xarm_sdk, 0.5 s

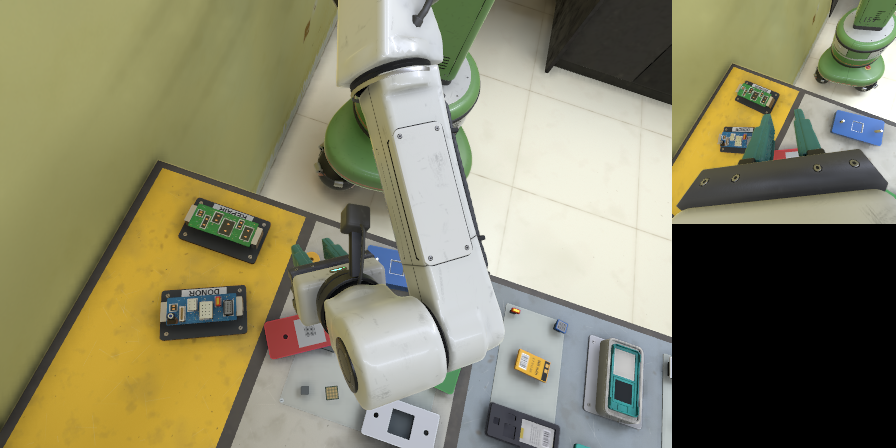R 815 -221 1048, -58 -34 -74, -45 89 -6, 30. Base. Camera 1005 -219 1591, -40 3 -92, -17 98 11
arm.set_servo_cartesian([815.1, -220.6, 1047.9, -175.7, -41.7, -156.2])
arm.set_gripper_position(271)
base.move(0.0, 0.0, 0.0)

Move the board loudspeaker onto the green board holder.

arm.set_servo_cartesian([806.0, -231.5, 1028.8, -174.7, -44.3, -135.8])
base.move(0.0, 0.1, 0.0)
